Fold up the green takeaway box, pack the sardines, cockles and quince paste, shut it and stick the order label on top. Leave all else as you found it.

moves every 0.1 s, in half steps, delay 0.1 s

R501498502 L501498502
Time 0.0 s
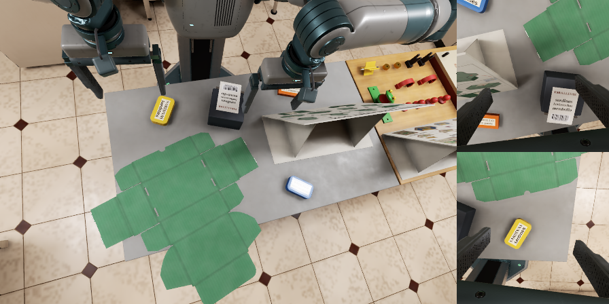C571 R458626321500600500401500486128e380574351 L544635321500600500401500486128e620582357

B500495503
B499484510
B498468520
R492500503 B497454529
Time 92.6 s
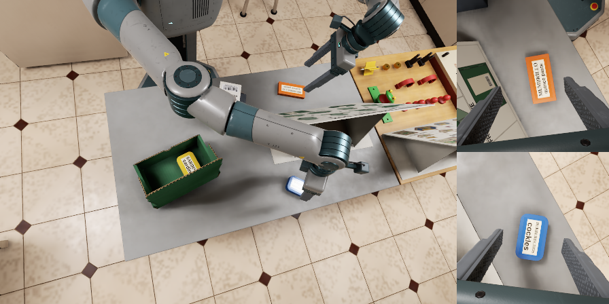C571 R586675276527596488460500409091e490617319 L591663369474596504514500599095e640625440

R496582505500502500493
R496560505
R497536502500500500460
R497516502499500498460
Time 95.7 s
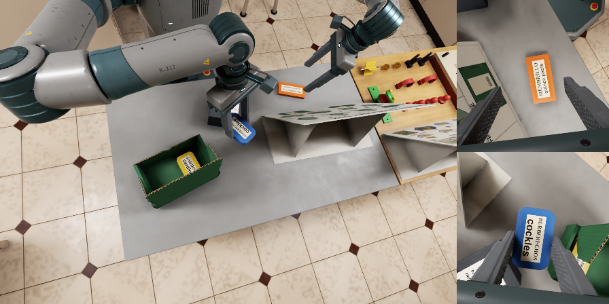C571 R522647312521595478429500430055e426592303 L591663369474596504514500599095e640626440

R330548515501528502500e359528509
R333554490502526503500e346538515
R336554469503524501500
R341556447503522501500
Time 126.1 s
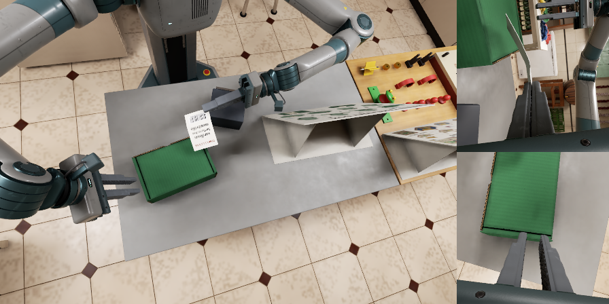C571 R457659271539591515539499408020e367618315 L498655325410520462482402492000e628643405

L411502412497480502500e394308366
L410506406498478501500e366318367
L410510398498476501500
L432510418499478498500
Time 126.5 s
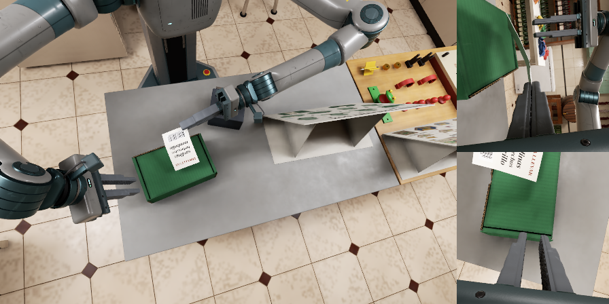C571 R456659271540591515539499408020e367618315 L483656311413517453485401491000e614617384

L460508447
hold
hold
hold
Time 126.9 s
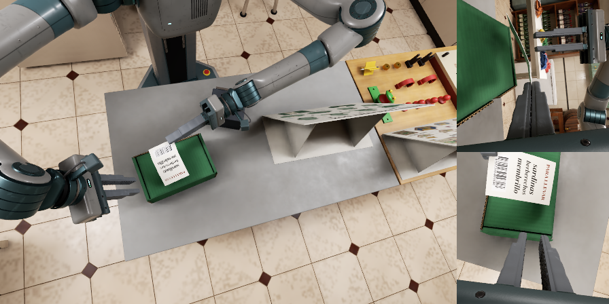C571 R456659271540591516539499408020e367618315 L476657302417517446485402490000e599605373

hold
hold
hold
R527500513 L498518504
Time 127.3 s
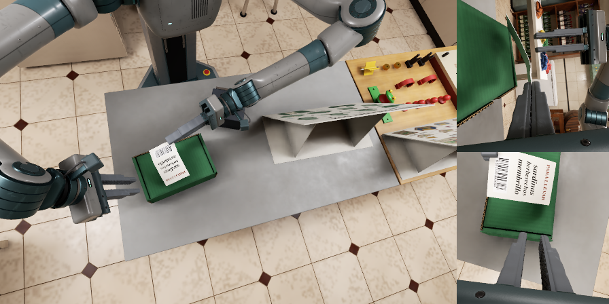C571 R456659271540591516539499408020e367618315 L476657302418518446485402490000e598604372

R555502524500498500500 L498538504
R579506535e540492477 L498550504
R591508539e547496473 L500550504
R592512541e549492473 L500546504
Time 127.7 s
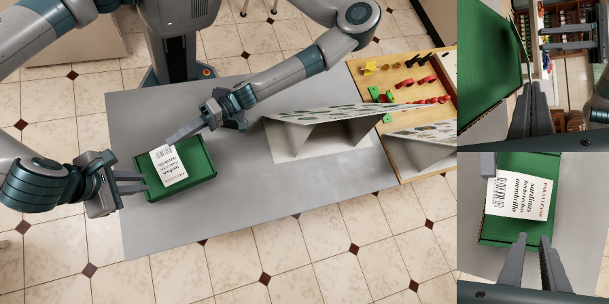C571 R464660274539591516539499408020e370618313 L475662302418518446485402490000e597607371

R589514540e551498472 L499540506
R575526536 L499530506
R560536528
R543546520 L500516504496498505500
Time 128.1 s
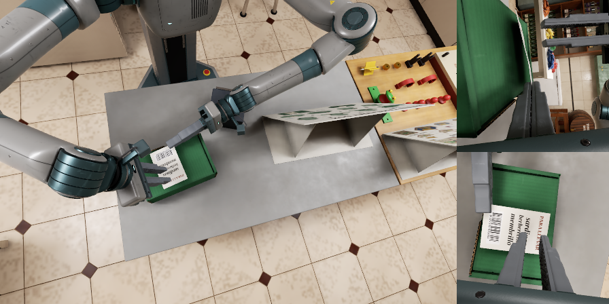C571 R477663279539591516540499408020e377617309 L475667302418521447482402488000e596609370

R533548515
R521544511
R511538507
R505526504493500497500
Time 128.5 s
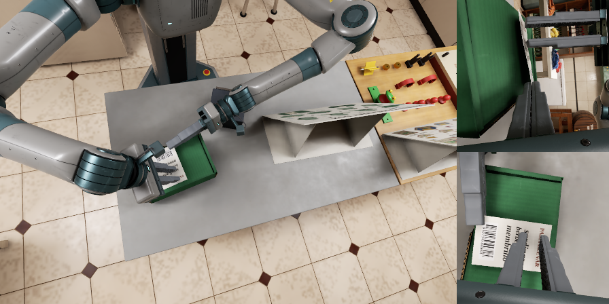C571 R481670281539591516540499408020e379620308 L475668302419524447481403487000e595607369

R502516503488500496500
R502514503488500496500
hold
hold
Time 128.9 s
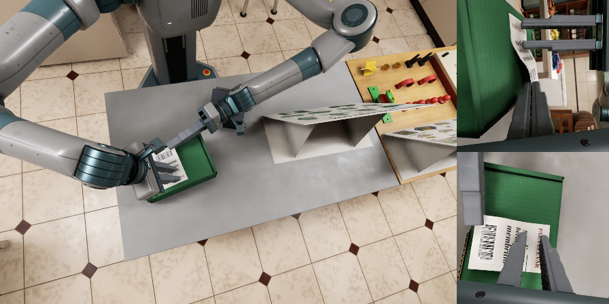C571 R482671281541590512539494408020e378621308 L475669302419524446480403487000e595607369

hold
hold
L500496507496502505500
L501492509499506498510
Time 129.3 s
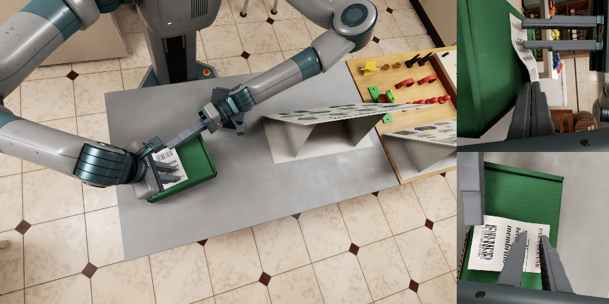C571 R482671281542590511540493408020e377622309 L475669302419524447480403486000e595607369

L501490509505514490500
L504488507509520480500
L516486511513518475500
L531480516511512476500
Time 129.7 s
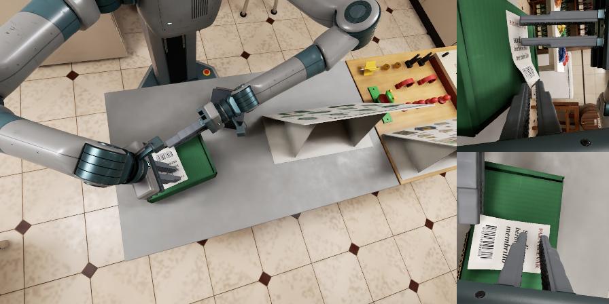C571 R482672281541590511540493408020e377622309 L475668303417531453473405485010e596606370

R502510503 L544466524511504479500
R502506503500500500500 L549452528510500482520
R499488510507500503500 L550432530508496486500
R497468521510500505500 L547420529507494489500
